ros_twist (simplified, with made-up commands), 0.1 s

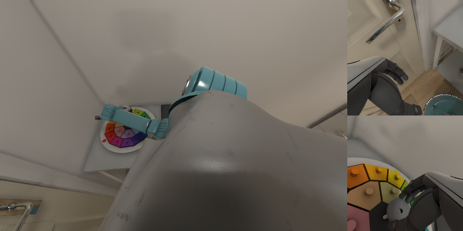R 460 -408 78, 0 0 -100, 19 -98 0, 47, tips 15 9 124, 24 70 126, 7 72 125. L 312 109 172, -37 -30 -88, -87 -22 44, 60, tips 15 -9 124, 21 -84 125, 4 -84 125. Base. Head -73 52. Camera 57 -72 672, 18 -59 -78, -96 -29 0

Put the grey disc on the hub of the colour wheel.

right_twist: {linear: {x: 0.012, y: 0.015, z: -0.016}, angular: {x: -0.03, y: -0.05, z: -0.05}}
right_gripper: {position: 0.032}
right_thumb: {thumb_x: 0.000, thumb_y: 0.000, thumb_z: 0.000}
right_index: {index_x: 0.000, index_y: 0.000, index_z: 0.000}
right_middle: {middle_x: 0.000, middle_y: 0.000, middle_z: 0.000}
left_twist: {linear: {x: 0.000, y: 0.000, z: 0.000}, angular: {x: 0.00, y: 0.00, z: 0.00}}
left_gripper: {position: 0.060}
left_thumb: {thumb_x: 0.000, thumb_y: 0.000, thumb_z: 0.000}
left_index: {index_x: 0.000, index_y: 0.000, index_z: 0.000}
left_middle: {middle_x: 0.000, middle_y: 0.000, middle_z: 0.000}
cmd_vel: {linear: {x: 0.000, y: 0.000}, angular: {z: 0.00}}
head: {pan: 0.00, tilt: 0.00}
